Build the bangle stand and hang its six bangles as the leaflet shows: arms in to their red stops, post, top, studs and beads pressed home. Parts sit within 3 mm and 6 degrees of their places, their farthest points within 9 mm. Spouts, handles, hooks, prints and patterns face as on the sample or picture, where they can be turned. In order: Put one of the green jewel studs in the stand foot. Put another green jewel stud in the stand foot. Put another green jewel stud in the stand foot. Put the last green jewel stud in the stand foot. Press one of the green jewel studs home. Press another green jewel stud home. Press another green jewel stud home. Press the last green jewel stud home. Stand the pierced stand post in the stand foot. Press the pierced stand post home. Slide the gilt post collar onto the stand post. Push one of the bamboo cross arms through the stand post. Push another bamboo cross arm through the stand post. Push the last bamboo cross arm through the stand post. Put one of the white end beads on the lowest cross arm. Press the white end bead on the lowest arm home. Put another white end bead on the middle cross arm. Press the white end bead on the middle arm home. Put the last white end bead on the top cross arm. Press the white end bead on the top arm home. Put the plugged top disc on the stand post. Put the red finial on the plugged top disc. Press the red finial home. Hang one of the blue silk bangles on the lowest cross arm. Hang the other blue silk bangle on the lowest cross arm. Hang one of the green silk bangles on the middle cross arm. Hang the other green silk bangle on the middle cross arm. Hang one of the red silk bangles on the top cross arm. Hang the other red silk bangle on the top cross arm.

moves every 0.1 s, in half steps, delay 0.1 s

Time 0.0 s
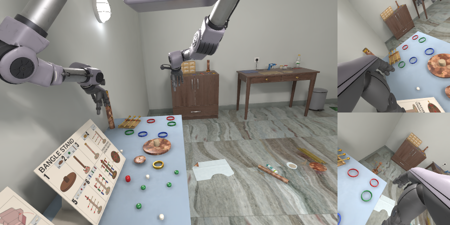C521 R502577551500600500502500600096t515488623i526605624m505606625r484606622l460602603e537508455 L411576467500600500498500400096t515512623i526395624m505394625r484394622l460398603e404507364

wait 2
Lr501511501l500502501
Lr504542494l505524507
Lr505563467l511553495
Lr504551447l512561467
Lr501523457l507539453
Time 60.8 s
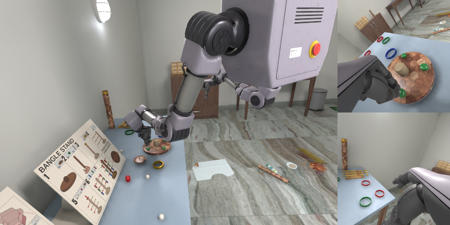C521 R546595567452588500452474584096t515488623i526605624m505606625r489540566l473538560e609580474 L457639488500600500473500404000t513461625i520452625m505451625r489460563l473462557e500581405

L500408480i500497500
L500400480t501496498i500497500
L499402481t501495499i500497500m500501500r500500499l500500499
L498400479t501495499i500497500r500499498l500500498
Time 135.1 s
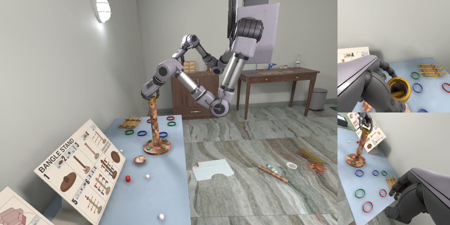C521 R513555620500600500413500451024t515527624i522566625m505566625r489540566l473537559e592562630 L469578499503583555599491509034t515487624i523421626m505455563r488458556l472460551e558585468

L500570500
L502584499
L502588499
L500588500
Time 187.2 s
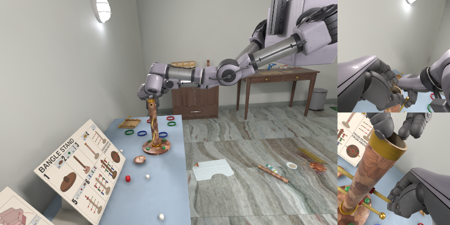C521 R467606520500600502400500502002t515537624i521554626m505555625r488543556l472540550e572558516 L469574501520571567585521452022t515471624i522434625m505434625r489460566l473462560e559539444

R501500497t505518494i499488496m500494497
R499500498t501506498i500496499m500498499 Lt489505500
Rt499500500i500501500m500501500
Rt500500499 Lt489506501
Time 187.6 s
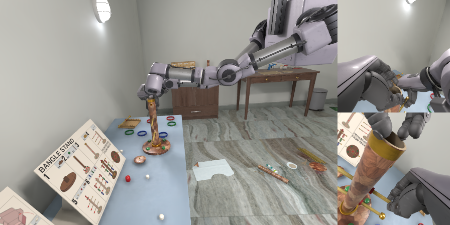C521 R467606520500600502400500502005t514536625i521555627m505555625r488543556l472540550e572558517 L469574501520571567585521452022t515471624i522434625m505434625r489460566l473462560e559539444

Rt501500500i500501500m500501500
Rt501500500i500501500m500501500
Rt501498500i500503500m500503500 Lt488508500
Rt500494499i501508499m500507500r500499503l500499503
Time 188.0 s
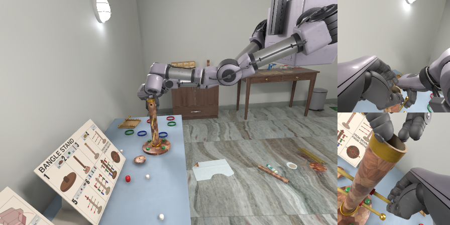C521 R467605520500600502400500502008t514534625i521556626m505557625r488543556l472540550e572558516 L469574501521571567585521452022t515470624i522434625m505433626r489460566l473462560e559539444

Rt501492499i501509499m500507500r500498506l501498505
Rt500496500i501506499r500497507l501497506 Lt488509500m500496502
Rr500499506l500499505
Rt500502500r500500504l500500504
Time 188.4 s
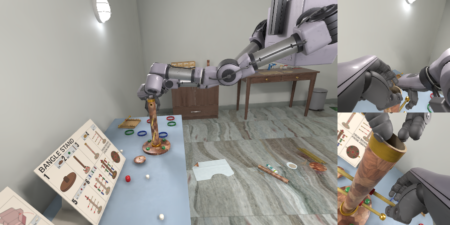C521 R467606520500600502400500502021t515528624i522564625m505564625r489540563l473537557e572558517 L469574501520571567585521452022t515471624i522434625m505434625r489460566l473462560e559539444

R504502500r500500503 Lt488509500
Rt500501500 Lt488510500
hold
R504496500
R504488500
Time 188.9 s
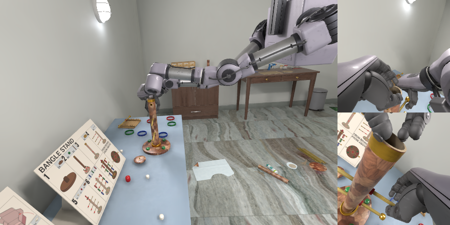C521 R467605520500600502400500502020t515530624i522564625m505564625r489540566l473538559e572558516 L469574501520571567585521452022t515471624i522434625m505434625r489460566l473462560e559539444

R505472507 L509522501t488510501
R508460518 L506516500
R514464544500502500500 L504502500t488511501
R523480564500504500500 L503484497t489511500
